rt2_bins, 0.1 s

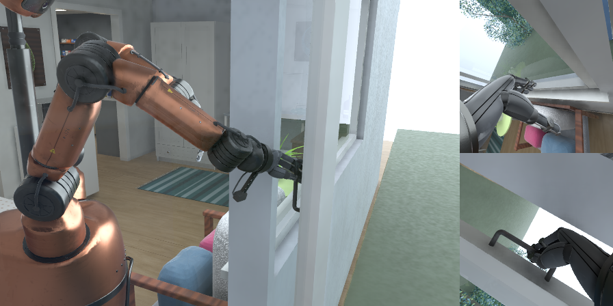R 583 -339 1396, 84 -32 -44, 35 94 0, 0, tips 13 37 103, 18 43 106, 4 34 101, -10 39 103. L 472 -21 1371, 0 0 -100, -100 0 0, 81, tips 13 10 103, 18 -89 104, 3 -89 105, -11 -90 102. Camera 143 -1086 1691, 32 91 -27, 94 -33 1

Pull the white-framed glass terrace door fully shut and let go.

0 117 143 128 129 129 135 255 128 128 128 128 128 128 128 128 128 128 128 128 128 128 128 128 128 128 0 128 128 128 128 128 128 128 128 128 128 128 128
